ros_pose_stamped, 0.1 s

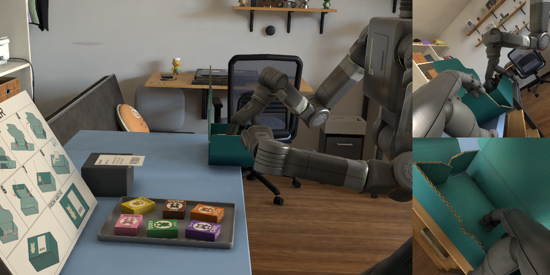R 430 -60 880, -8 -4 -100, 94 32 -9, 87, tips 15 -5 125, 24 99 125, 6 94 124, -10 40 66, -21 40 59. L 411 204 937, 9 -72 -69, -8 68 -72, 63, tips 15 -7 125, 24 -85 125, 7 -85 125, -10 -40 66, -21 -39 60. Base. Camera 517 1486 1341, 2 -96 -27, -100 -3 3
right_pose: {position: {x: 0.4299, y: -0.0605, z: 0.8804}, orientation: {x: -0.583, y: -0.811, z: 0.038, w: 0.022}}
right_gripper: {position: 0.0871}
right_thumb: {thumb_x: 0.0152, thumb_y: -0.0053, thumb_z: 0.1248}
right_index: {index_x: 0.0245, index_y: 0.0993, index_z: 0.1249}
right_middle: {middle_x: 0.0060, middle_y: 0.0941, middle_z: 0.1242}
right_ring: {ring_x: -0.0100, ring_y: 0.0400, ring_z: 0.0661}
right_little: {little_x: -0.0210, little_y: 0.0396, little_z: 0.0593}
left_pose: {position: {x: 0.4106, y: 0.2038, z: 0.9366}, orientation: {x: -0.056, y: 0.917, z: -0.393, w: 0.028}}
left_gripper: {position: 0.0629}
left_thumb: {thumb_x: 0.0154, thumb_y: -0.0067, thumb_z: 0.1248}
left_index: {index_x: 0.0235, index_y: -0.0845, index_z: 0.1254}
left_middle: {middle_x: 0.0074, middle_y: -0.0847, middle_z: 0.1251}
left_ring: {ring_x: -0.0101, ring_y: -0.0400, ring_z: 0.0661}
left_little: {little_x: -0.0211, little_y: -0.0390, little_z: 0.0598}
base: {forward: 0.0000, left: 0.0000, turn_left: 0.000}

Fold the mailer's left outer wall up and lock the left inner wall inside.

right_pose: {position: {x: 0.4266, y: -0.0607, z: 0.8682}, orientation: {x: -0.580, y: -0.812, z: 0.057, w: 0.038}}
right_gripper: {position: 0.0929}
right_index: {index_x: 0.0249, index_y: 0.0975, index_z: 0.1257}
right_middle: {middle_x: 0.0080, middle_y: 0.1085, middle_z: 0.1258}
right_ring: {ring_x: -0.0100, ring_y: 0.0400, ring_z: 0.0662}
right_little: {little_x: -0.0211, little_y: 0.0396, little_z: 0.0589}
left_pose: {position: {x: 0.4238, y: 0.1719, z: 0.9536}, orientation: {x: -0.044, y: 0.922, z: -0.385, w: 0.014}}
left_gripper: {position: 0.0598}
left_thumb: {thumb_x: 0.0154, thumb_y: -0.0095, thumb_z: 0.1248}
left_index: {index_x: 0.0236, index_y: -0.0840, index_z: 0.1254}
left_middle: {middle_x: 0.0060, middle_y: -0.0836, middle_z: 0.1251}
left_ring: {ring_x: -0.0104, ring_y: -0.0401, ring_z: 0.0668}
left_little: {little_x: -0.0216, little_y: -0.0391, little_z: 0.0597}
base: {forward: 0.0001, left: -0.0001, turn_left: 0.000}
